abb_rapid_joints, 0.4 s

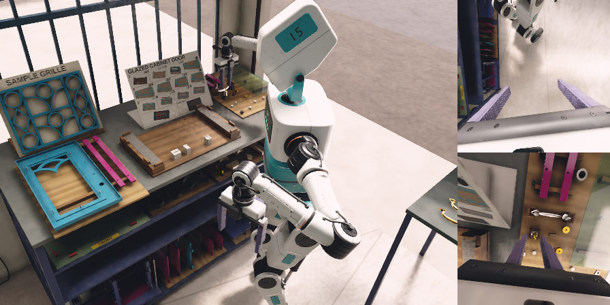R joints 63 100 -66 73 95 -89 26, 285 -696 95, 0 0 -100, -78 -63 0, 37. L joints 113 102 -90 131 102 -110 83, 259 421 168, 0 -1 -100, -79 61 -1, 128. Torso joints 371. Base. Camera 350 1222 1123, -4 -79 -61, -100 2 4
T_ROB_R: MoveAbsJ [63.4,99.9,-66.3,73.5,95.1,-88.7,25.6], vmax, fine, tool0;
T_ROB_R: g_MoveTo 37.0;
T_ROB_L: MoveAbsJ [113.3,102.1,-89.8,130.7,102.1,-110.2,83.0], vmax, fine, tool0;
T_ROB_L: g_MoveTo 128.0;
Set_torso [371.0];
Set_base [0.0,0.0,0.0];

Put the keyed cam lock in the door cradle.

T_ROB_R: MoveAbsJ [63.2,99.9,-66.8,73.6,95.4,-88.0,25.6], vmax, fine, tool0;
T_ROB_L: MoveAbsJ [113.3,101.8,-89.7,130.8,102.0,-110.3,83.2], vmax, fine, tool0;
Set_base [-0.1,0.0,0.0];
